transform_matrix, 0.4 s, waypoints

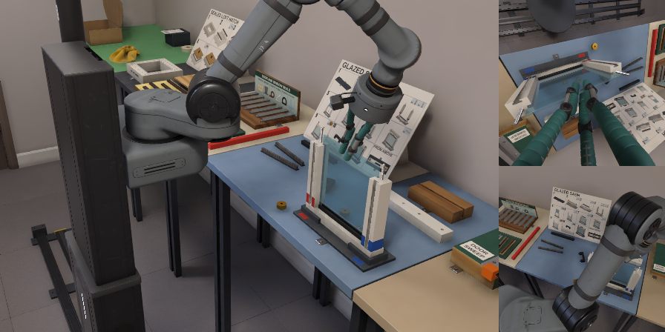R 459 -184 236, 0 40 -92, -51 79 35, 10. Base. Camera -298 -1046 769, 44 77 -45, 87 -49 1
matrix: -0.863 -0.505 -0.001 0.459 -0.463 0.791 0.400 -0.184 -0.201 0.345 -0.917 0.236; gripper: 0.010
base: 0.000 0.000 0.000

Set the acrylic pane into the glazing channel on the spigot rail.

matrix: -0.863 -0.506 -0.001 0.459 -0.464 0.791 0.400 -0.184 -0.201 0.345 -0.917 0.230; gripper: 0.000
